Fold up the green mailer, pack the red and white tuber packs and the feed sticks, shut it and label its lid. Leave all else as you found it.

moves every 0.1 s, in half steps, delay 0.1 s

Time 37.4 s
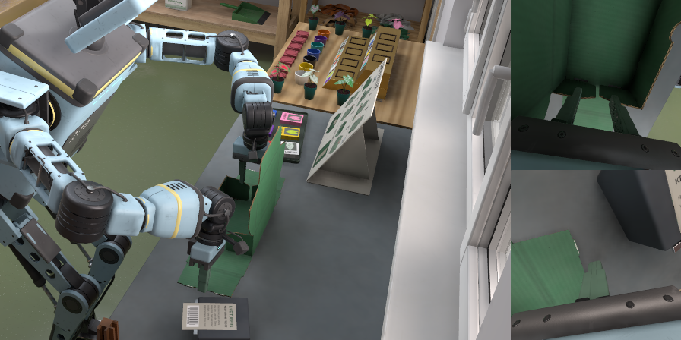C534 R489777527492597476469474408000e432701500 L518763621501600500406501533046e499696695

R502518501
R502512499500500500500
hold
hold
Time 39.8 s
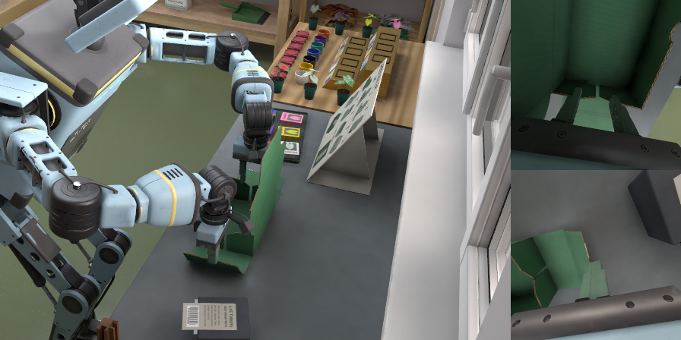C534 R494763535501600500471500404000e429696497 L518763621501600500406501533046e499696695

R489576462487500504500
R500572492
R507540517507500496500
R513504530520500490500
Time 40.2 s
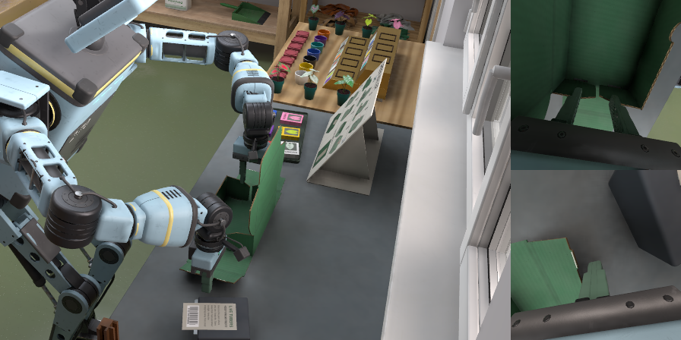C534 R492778528498600493471493404000e427701497 L518763621501600500406501533046e499696695

R514478534524500483500
R511466532525500476500
R508468529521502478500
R508476521516502483500
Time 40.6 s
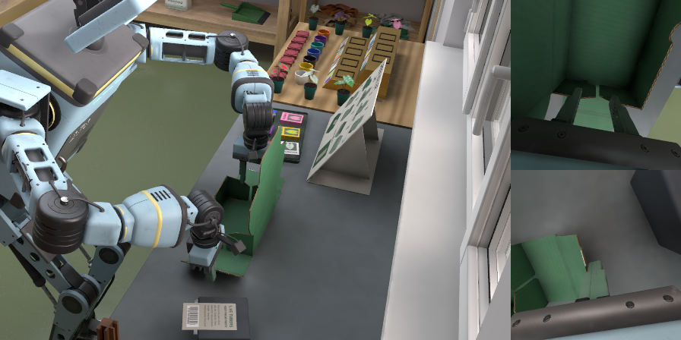C534 R494772535513599511472514405000e422702494 L518763621501600500406501533046e499696695

R507478519512502484500e478492488
R507478519512502484512
R509474524515504479500
R513472532520506474521
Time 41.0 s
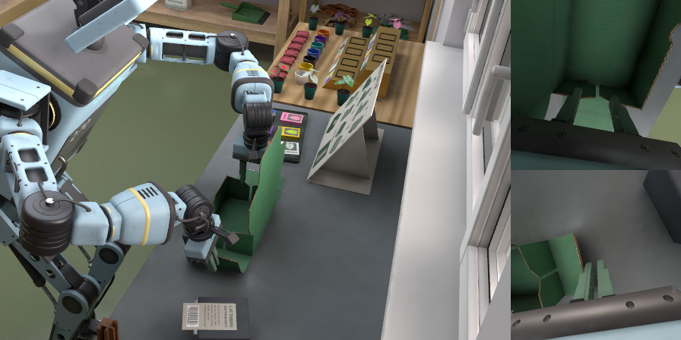C534 R495767540526595520472527408012e417701491 L518763621501600500406501533046e499696695

R515474537520508474500
R516478543520508474518
R518486549519510472500
R519492553517512470516
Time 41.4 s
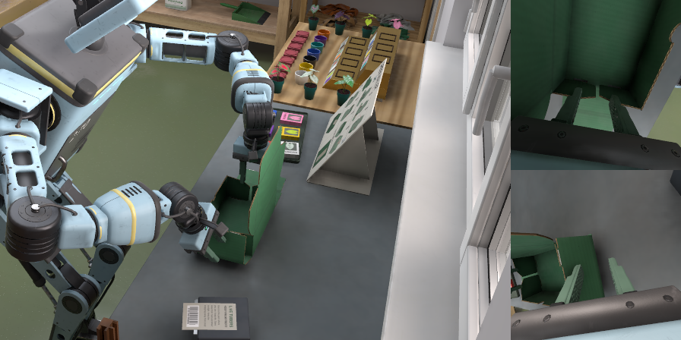C534 R498761548546583531474545415044e411703489 L518763621501600500406501533046e499696695

R518498557512512476500
R519500559509508481517
R519504559506504490500e532524518
R518506555e544514523
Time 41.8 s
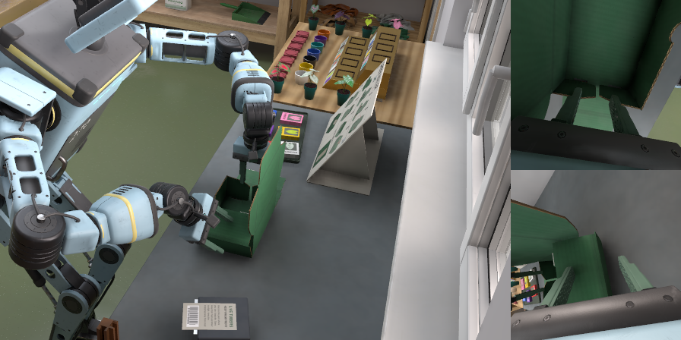C534 R502760561562571533477557421074e411709490 L518763621501600500406501533046e499696695

R520510555492500502500e554512528
R518512549485500504489e560510535
R511514530477500507500e555500532
R505518509472500510493
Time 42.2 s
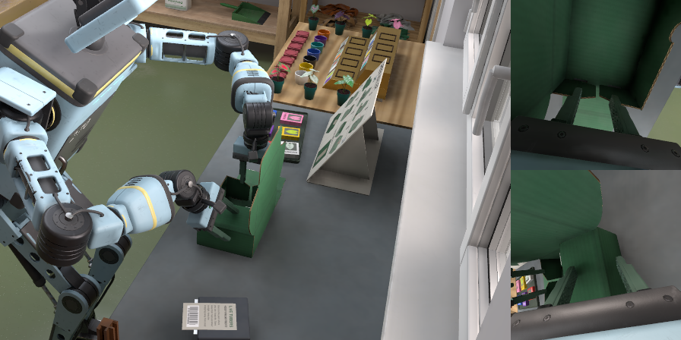C534 R505761572561574528475551418063e423712496 L518763621501600500406501533046e499696695

R502520499470500511500
R501522496468500511494
R501524496468500511500
R500524494470500511492
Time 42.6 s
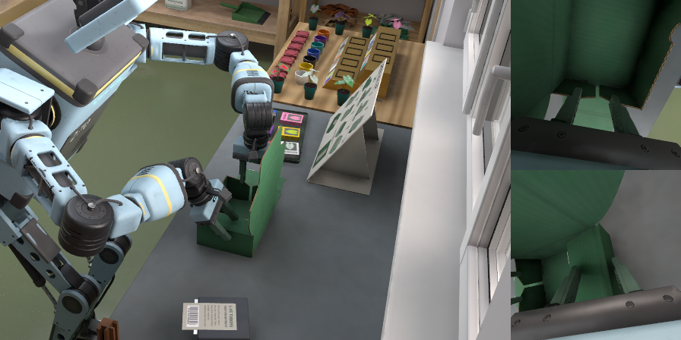C534 R505765572555583509473529408052e432710502 L518763621501600500406501533047e499696695

R500526492472500510500
R499528490472500510490
R501528489476500509500e528496525
R501528487481500505496e520498519
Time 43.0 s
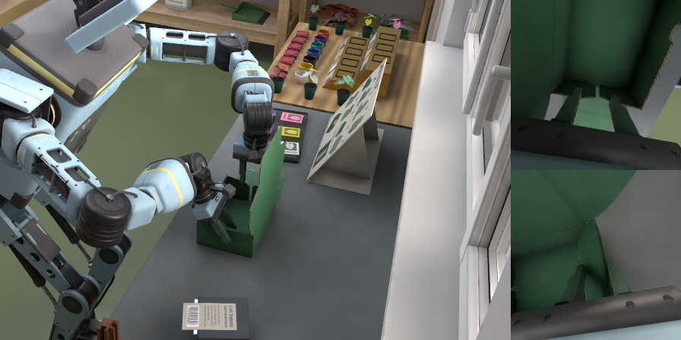C534 R504770571550586491472507404035e439710508 L518763621501600500406501533047e499696695

R499526488
R499522490
R499514490
R500504492499502502469
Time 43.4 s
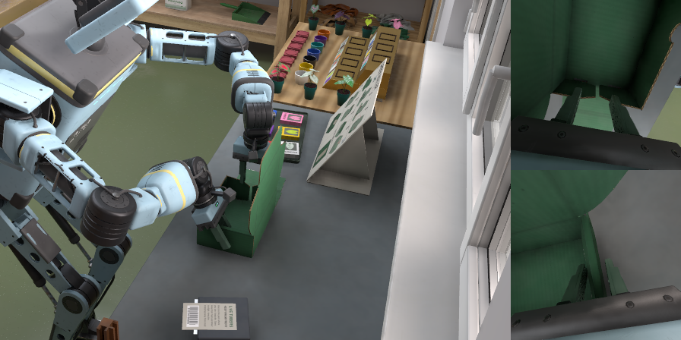C534 R504774569549586486472500404031e441710511 L518763621501600500406501533047e499696695

R500498494
hold
R502498499
hold
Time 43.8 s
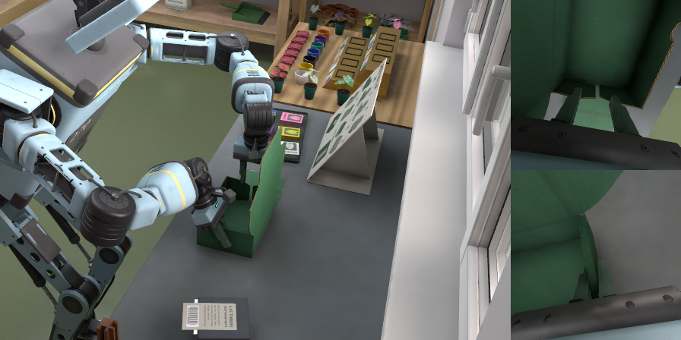C534 R504774568548587485471500404009e441710510 L519763621501600500406501533046e499696695

R502498499
hold
hold
R502514499502498499506 L501512502501494502500
R502526499 L501500502502486499500
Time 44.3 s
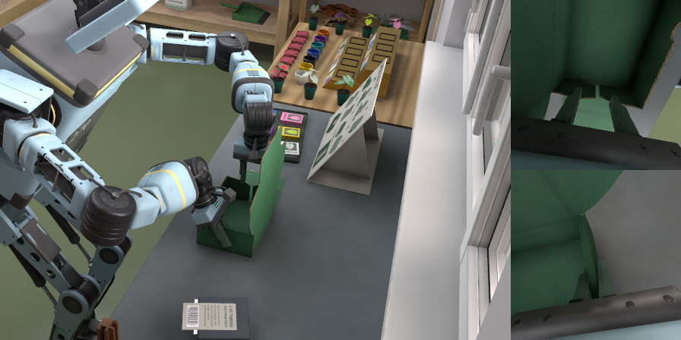C534 R504774568548587485471499404009e441710510 L519763621501600500406501533047e499696695

R501532498 L501484504503478497500
R499542498 L503466503503472497496e499474504
R499536498501500502506 L505462511503466495500
L505466524503464495496
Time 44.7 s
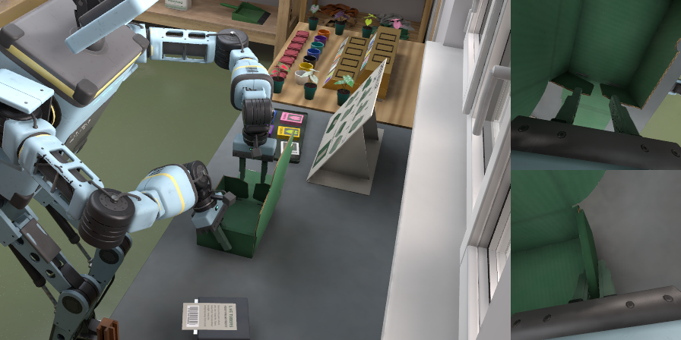C534 R504777568549586486471500404010e441712510 L518759621503600502402502518043e499693695

R499520498 L504482536503464495500
R500514500 L506492544503464495496
L504498551503464495500
R502512499 L503496553503464495496
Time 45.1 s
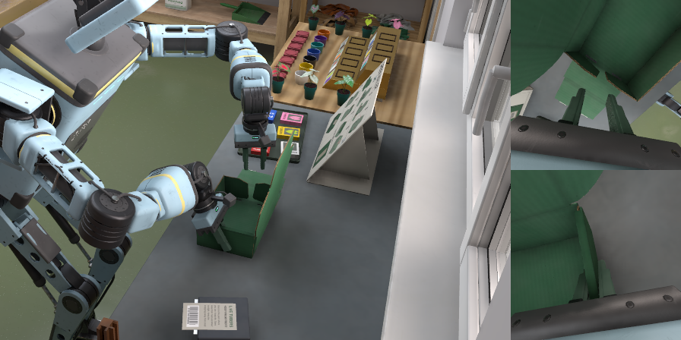C534 R504777568548587486471500404009e441712510 L519754629506600505401507491035e498690701

L503498553503464495500e491488540
L503498553505464495496
L505498553505464495500
L505500553503466495496
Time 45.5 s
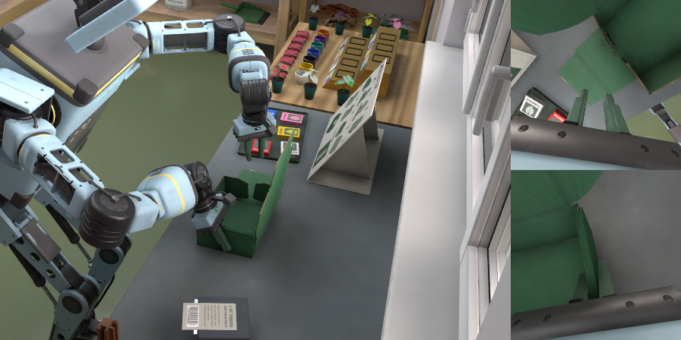C534 R504777568548587486471500404009e440712510 L520753641509599509408512464027e496688710

L507504548503466495500
L510510541503464495496
L514518535505464495500
L520524534505464495496
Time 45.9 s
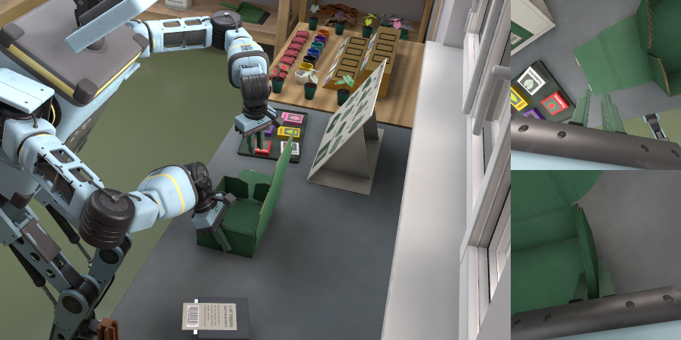C534 R504777568548587486471500404009e440712510 L521754651510599514421516441019e494689717

L525530528503464495500
L527536523503464495496e501510498
L528540519503466495500
L529540515504466493497
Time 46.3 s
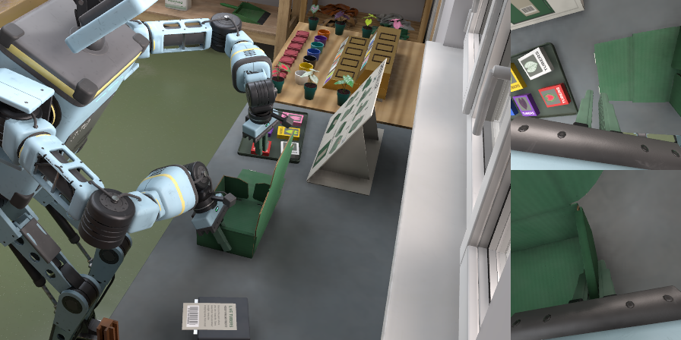C534 R504777568548587486471500404009e440712510 L526760658509598519441521422011e494692718

L529540513504466493500
L524538510503468495497
L517534508501476496500
L512530507501486498500
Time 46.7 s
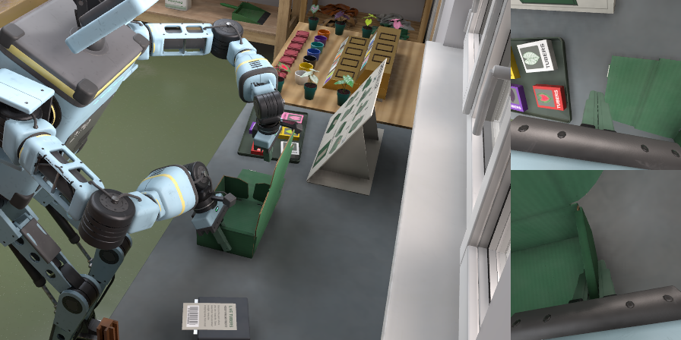C534 R504777568548587486471500404009e441712510 L531768661508597524464525410000e495696715

L509534504
L507540502500498500500
L504542501
L504536501e502512491
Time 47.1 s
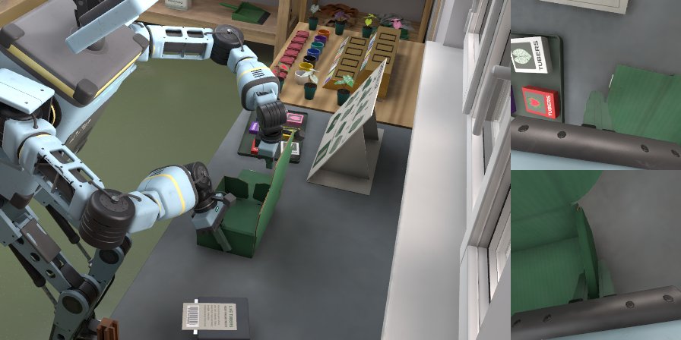C534 R504777568548587486471500404009e441712510 L533776662507597525471526408000e495700713

L502520499
L502512499
hold
hold
L501506487
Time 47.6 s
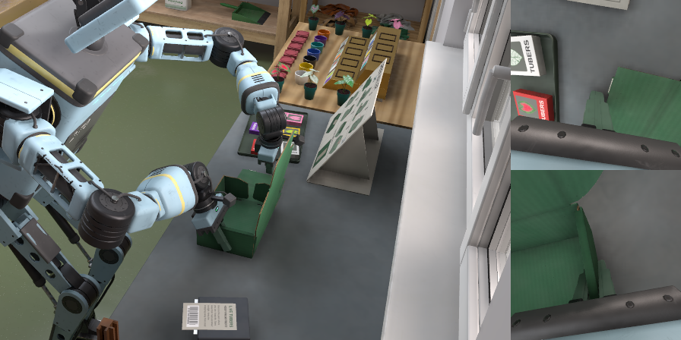C534 R504777568548587486471500404009e441712510 L534779662507597525471526408000e495701713

L500502479
L500500477
L499498490498500501500
L501490496487500504500
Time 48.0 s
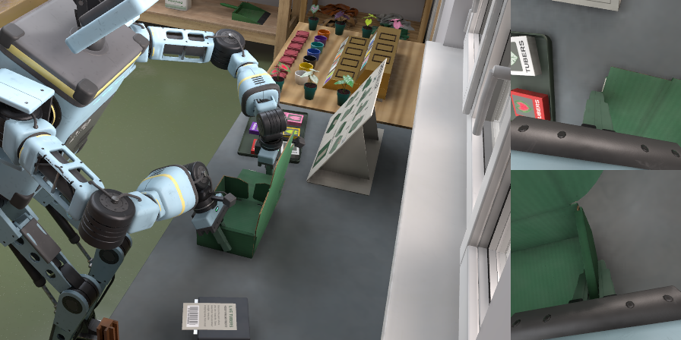C534 R504777568548587486471500404009e441712510 L534779659507596526471527408000e496701710

L501480496477502507500
L498472494473502508500
L498466492473500508500
L499462488475500507500
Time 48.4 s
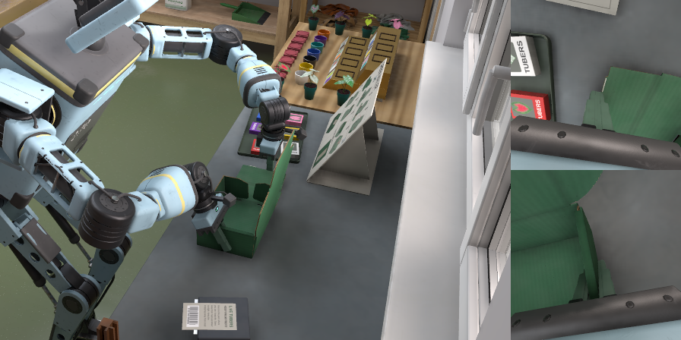C534 R504777568548587486471500404009e440712510 L533775659503599510470510405000e494701717

L498460484477500507500
L493460477483500505500e496484514
L492462471488500503500e502482499
L489466462
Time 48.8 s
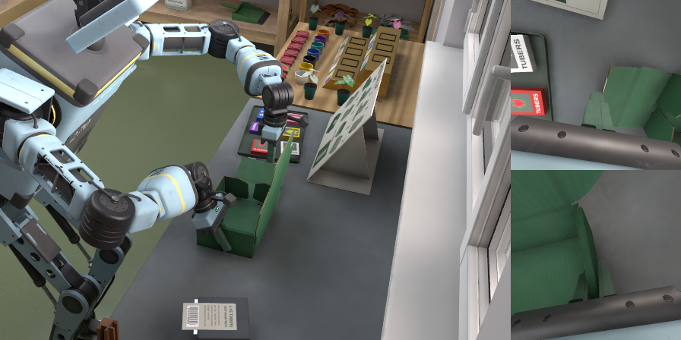C534 R504777568548587486471500404009e441712510 L532766656499600495470495405000e492698722

L486470452
L484480444
L486490452
L504502507508500498500
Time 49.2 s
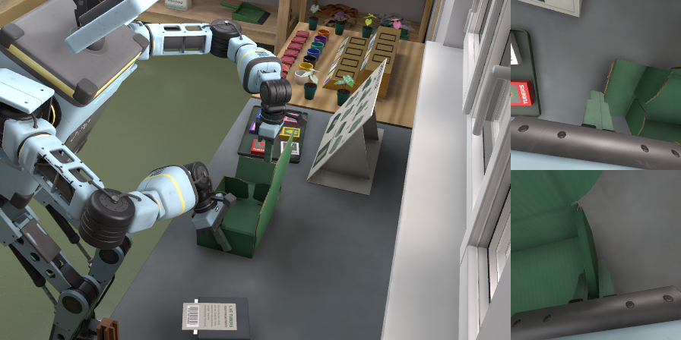C534 R504777568548587486471500404009e441712510 L529760646499600494470493405000e494696718

L521516567513500496500
L526540586515500496500e488502530
L523562573517500495500
L515572537513500496500
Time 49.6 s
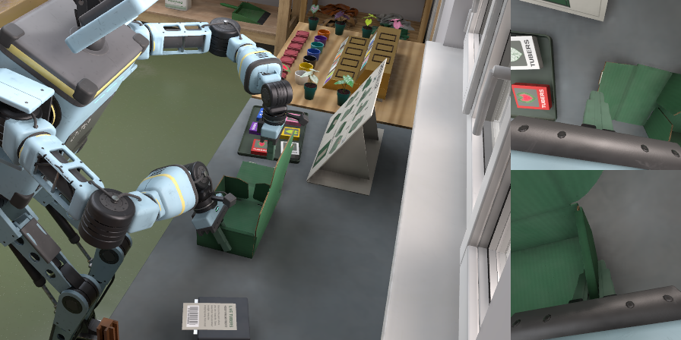C534 R504777568548587486471500404009e441712510 L533766658501600503470504405000e493696720

R500512500 L504572507
L496542485492500500500
L492504471478500502500
L490476465470500498500
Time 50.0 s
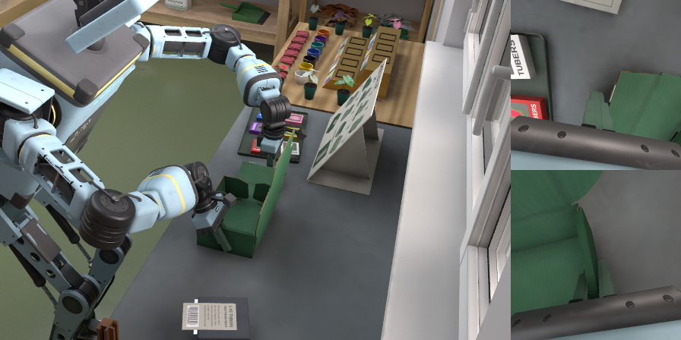C534 R504777568548587486471500404009e440712510 L533777659502600502470503405000e492702720

L490466465467500495500
L491468469471498494500
L493476477477498494500e485492529
L495478483479498493500
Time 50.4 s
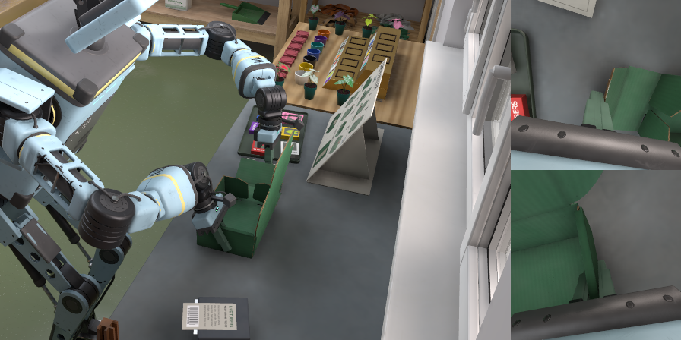C534 R504777568548587486471500404009e440712510 L531770652506598481471483406000e489702727

L495476483479498493512
L495474474477496492500
L492472465472494489522
L489472460467492486500
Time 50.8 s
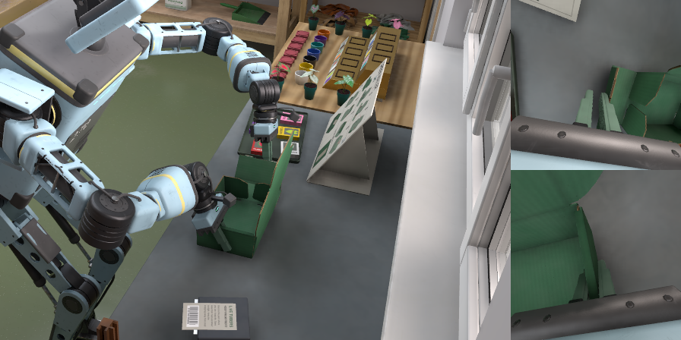C534 R504777568548587486471500404009e440712510 L530764647512593465471469409019e486701733

L487476456467492486518
L486484452469490486500
L485492446471488485516
L484498442476490488500
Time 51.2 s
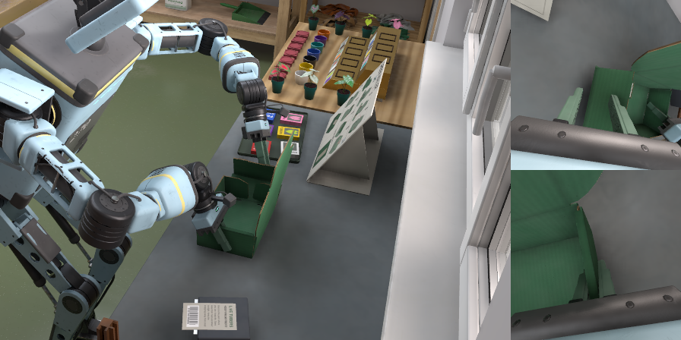C534 R504777568548587486471500404009e440712510 L527760638526580445474451417051e482704737

L483500440481492491517e509522481
L484504442490494494500
L484506442
L485508446508500498500
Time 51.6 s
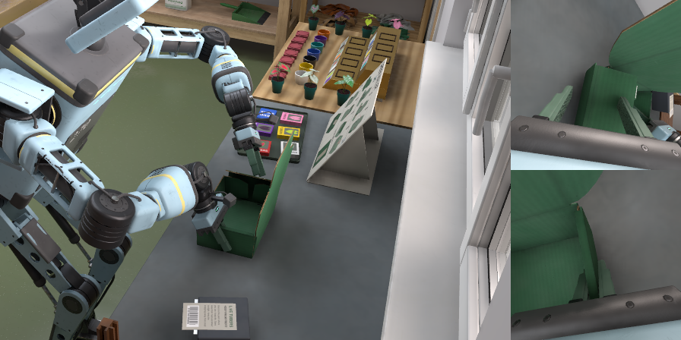C534 R504777568548587486471500404009e440712510 L523759625534571438475443422074e484709734

L486512452517500495489
L493514469523500493500
L499516488529500492485
L502518499531500491500e523484456
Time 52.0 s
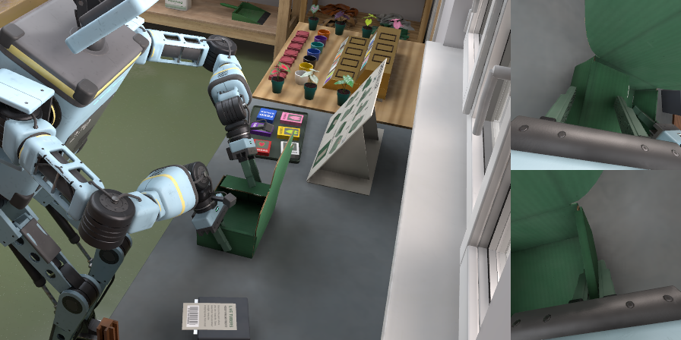C534 R504777568548587486471500404009e441712510 L520762616537577448473455415059e490711723

L501520502531500491494
L502522506531500491500
L502524506531500491491
L502526508531500493500
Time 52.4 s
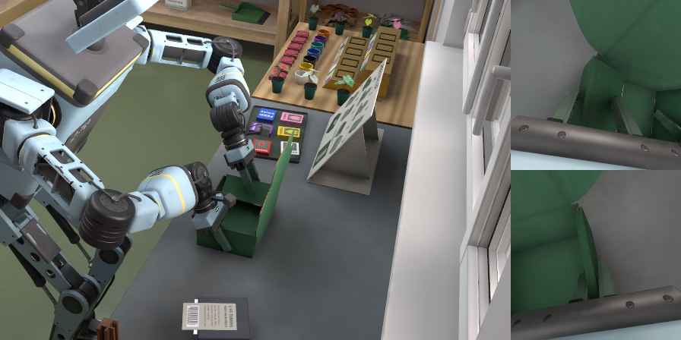C534 R504777568548587486471500404009e441712510 L521765617543584466471477407046e494709713

L505528509529500494490
L505528509523500493500
L505528511519500495496
L503524512
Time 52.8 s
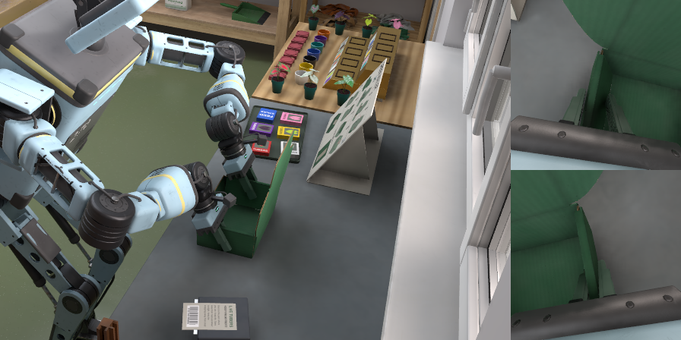C534 R504777568548587486471501404009e441712510 L521771619547586483470497405030e496709705

L503520510e500500500
L505512509
L504502507502500499469
L504500507
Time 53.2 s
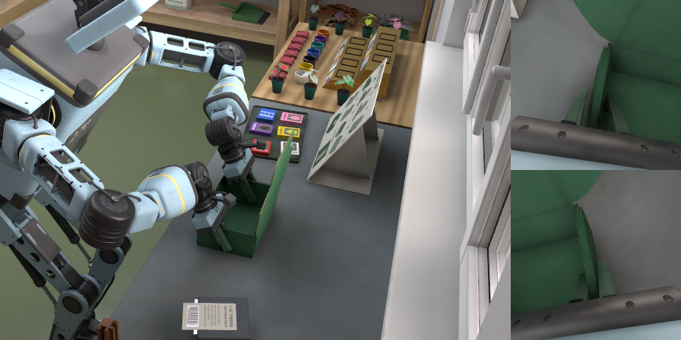C534 R504777568548587486472501404009e441712510 L521773620548586484469500405024e496709704

L507498509
hold
L502498501
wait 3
L502514501500500500506
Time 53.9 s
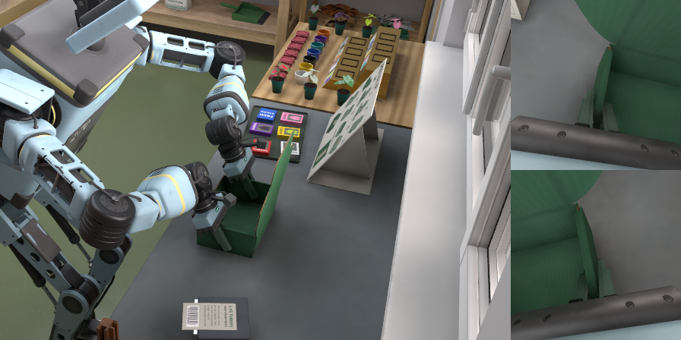C534 R504777568548587487471501404009e441712510 L522773621548586485470501405009e496709704

L502526501
L502536501
L501544502502500501506
L501538502
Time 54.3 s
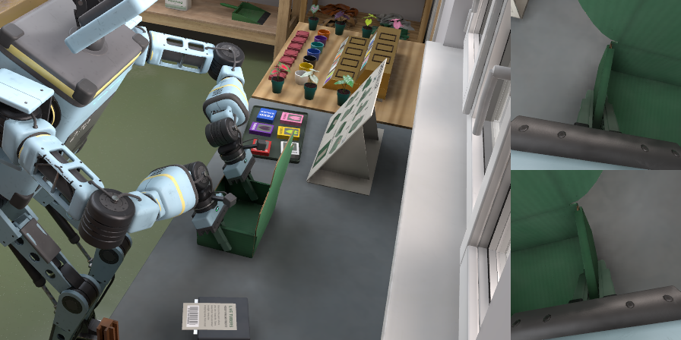C534 R504777568548587486471501404009e441712511 L522775621548586485470500405010e496710704

hold
L502518501
L502512501
hold
L502510501
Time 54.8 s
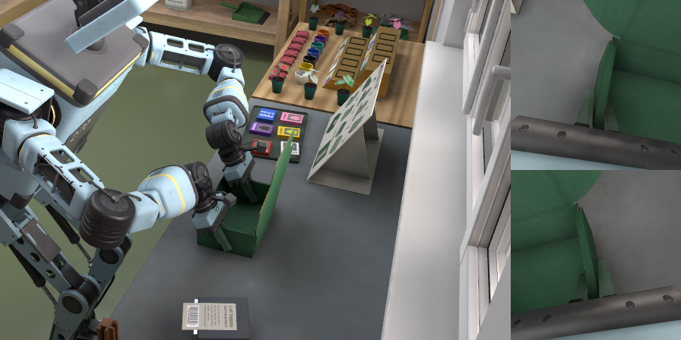C534 R504777568548587486471501404009e441712510 L522776621548587485469500405009e496711704

hold
hold
R499512498498500499517 L502510501500500500517
hold
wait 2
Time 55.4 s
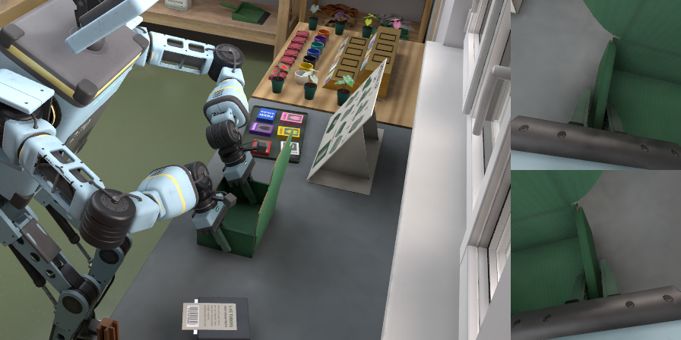C534 R504777568547587486471500404023e441712511 L522777621547587485470500405026e496711704

R499508498501500502500 L502506501502500501500
R499500498500500506500 L500500500504498505500
R499488498499502511500e510480506 L500486500507498510500
R498472501499502519500 L498472499511500516500
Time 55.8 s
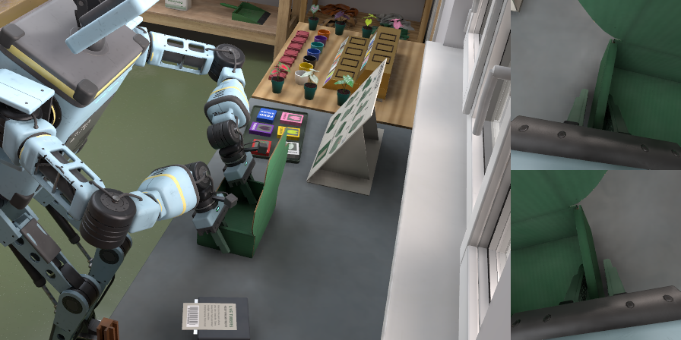C534 R504777568545588486471499404026e441712511 L521777621545588487470501405026e496711704

R494462502501502527500 L496460499512500521500
R490458503502502530500 L492456500515498525500
R492454502502502530500 L492454500516498527500e510462470
R492454502500502531500 L491454498516498529500
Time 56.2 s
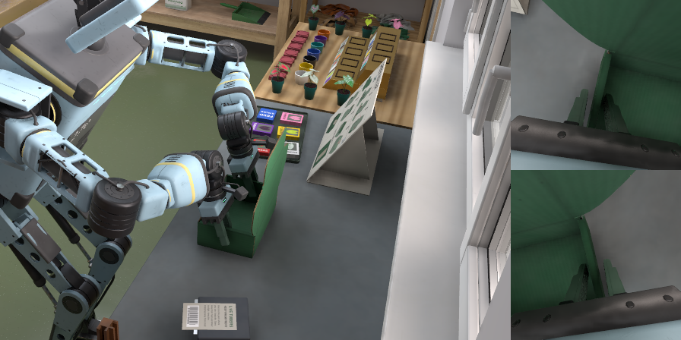C534 R503770568528595486470494405026e445705513 L521769621531595497471506405026e498705699

R492456502500502531500 L492454500516498527500
R494458502502502529500 L492456500515498525500
R494464502501502525500 L494466500512498521500
R494474502501502518500e513480515 L496474499508498514500
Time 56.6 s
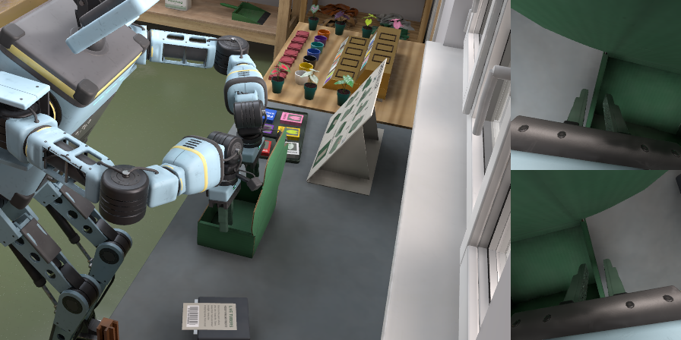C534 R501760568505599486471488405026e449700517 L519759621512599509470512405026e499698693

R497486503501500510474 L498486501505500509474
R500498500 L500498500
R500510500 L500510500
R499520498 L500522500
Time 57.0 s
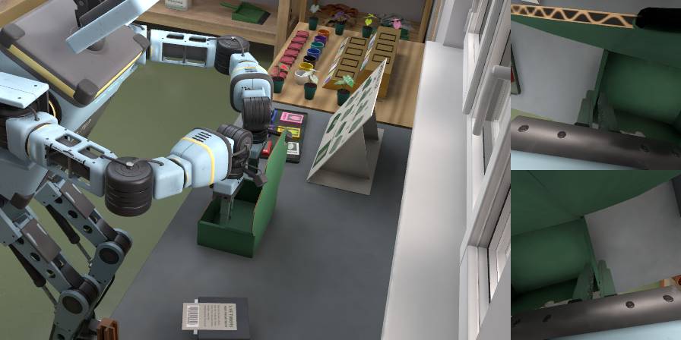C534 R501756569496599487471486405004e451697519 L518755621504599513469514406002e499697690

R500528500 L500528500
R502530499 L500530500
R502522499 L500522500
R500512500
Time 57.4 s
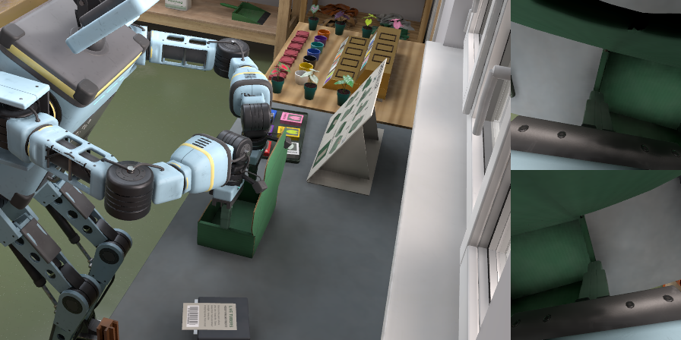C534 R501761569496599487471486405000e450700520 L518761621504599513469514406000e499700689

L500510500
hold
hold
L501520502
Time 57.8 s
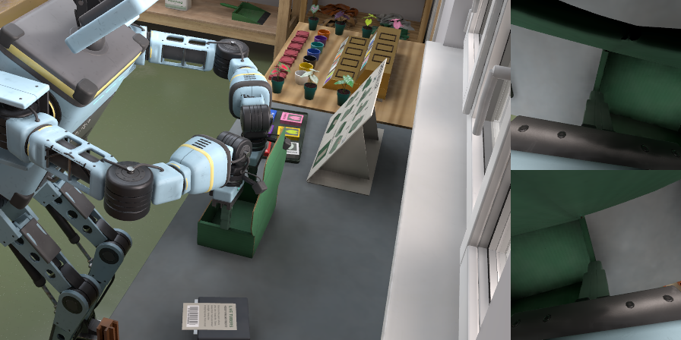C534 R501762569497599487471486405000e450700520 L518761621504599513469514406000e499700689

L501528502
L501536502
L501540504
L501542504
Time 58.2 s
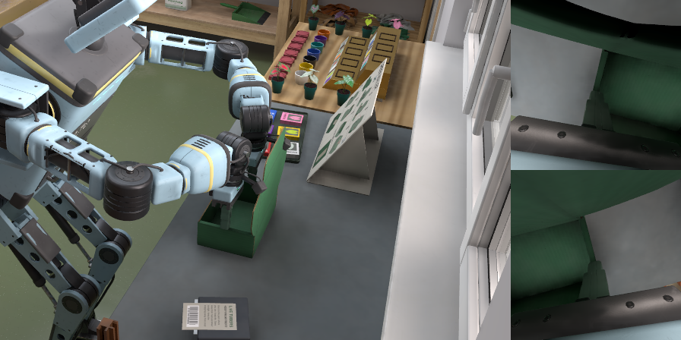C534 R501761569497599487471486405000e450700520 L518761621505599513469513406000e499700689

R500512500 L501540504
R500520500 L501524504e500502500
R500530500 L501508504
R499538498 L501506502
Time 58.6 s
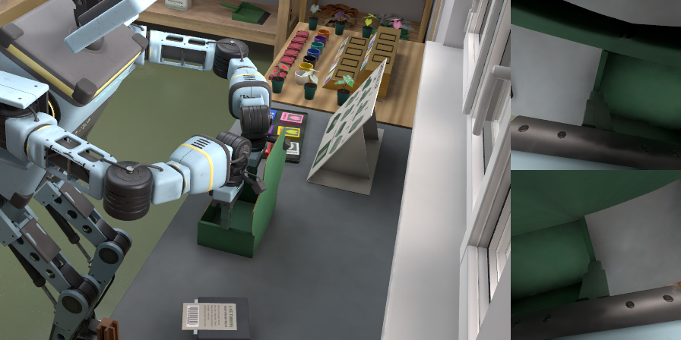C534 R501762569497599487471487405000e450700520 L518761621505599513469514406000e499700689

R499542498
R499544496
R499540496 L502506499
R499526498
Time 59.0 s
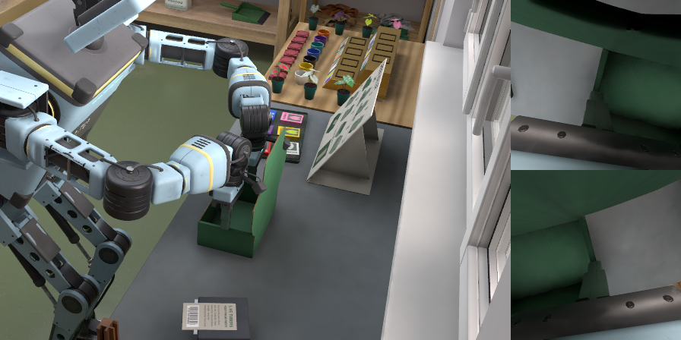C534 R501762569497599487471486405000e451701520 L518761621505599513470514406000e499699689

R499510498
R499506498
hold
hold
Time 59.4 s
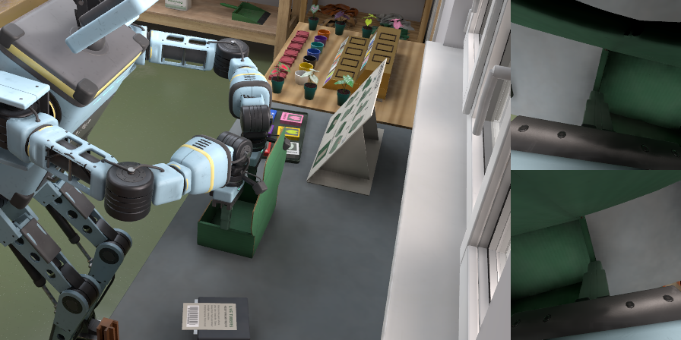C534 R501762569496599487471486405000e451701520 L518761621504599513469514406000e499699689

hold
R500492500 L502488501
R497474497504500501500 L504468505498500501500
R487456485508500498500 L504452528492500502500
R470450469510500497500e466474452 L504452557490500503500
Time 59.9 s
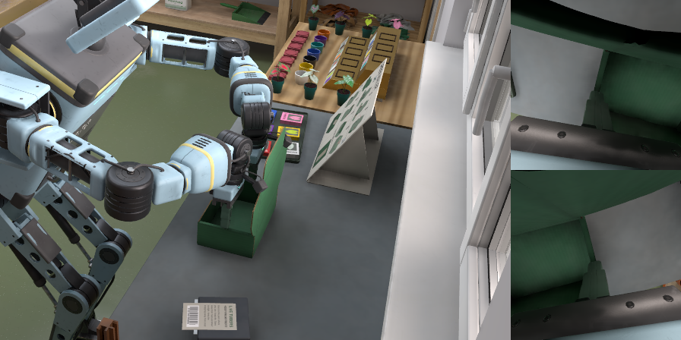C534 R501759568496599488471487405000e450700519 L518758622504599512469513406000e499698690

R455464450510500497500e446480434 L508466581490500503500
R447484436510500497500 L510486595490500503500
R444496433510500497500 L512494601490500503500
R448496440508500498500 L510498601493502504540e467496595
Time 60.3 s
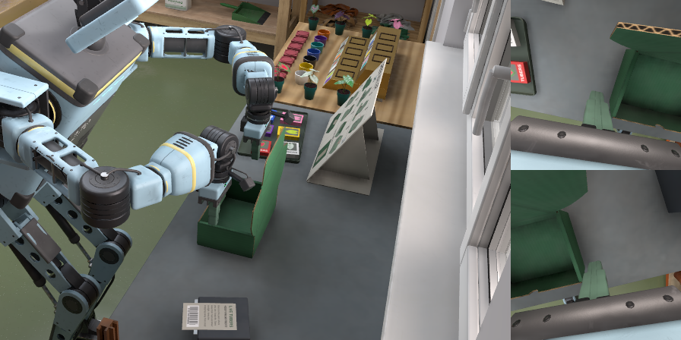C534 R492751558499600495471495404000e439696505 L520750638502600505469505405000e497696709

R460496453506500498500 L509498583495512504540
R475498470 L507498562496522501540
R487500485 L507500546500530500540
R496500495501500502500 L506500536501534502539
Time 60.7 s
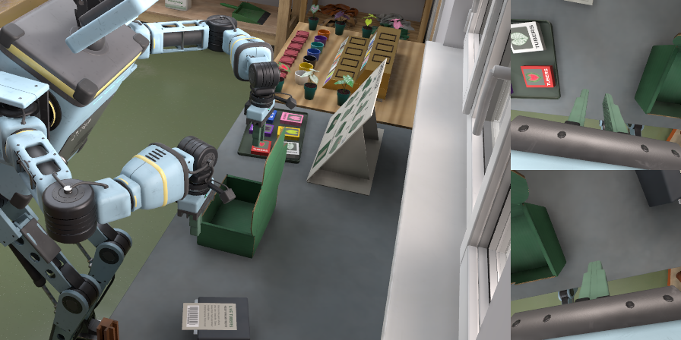C534 R483750548501600500471500404000e426697496 L522750656500600500461500408032e490695727

L505500532501536502500
L505500534500536500500
L505500534500536500500
L503500534502536499500
